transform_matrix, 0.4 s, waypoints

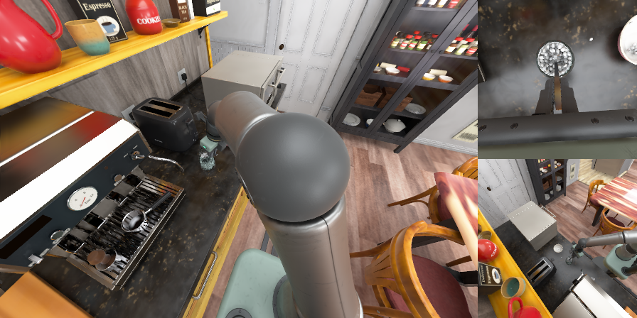R 374 445 1033, 6 29 -96, 98 -22 0, 9. Base. Camera 4 178 1521, 60 24 -76, 37 -93 0
matrix: 0.206 0.977 0.061 0.374 0.933 -0.215 0.288 0.445 0.295 -0.002 -0.956 1.033; gripper: 0.009
base: 0.000 0.000 0.000

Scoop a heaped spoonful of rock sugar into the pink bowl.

matrix: 0.190 0.977 0.099 0.371 0.858 -0.214 0.467 0.431 0.477 -0.004 -0.879 1.035; gripper: 0.000
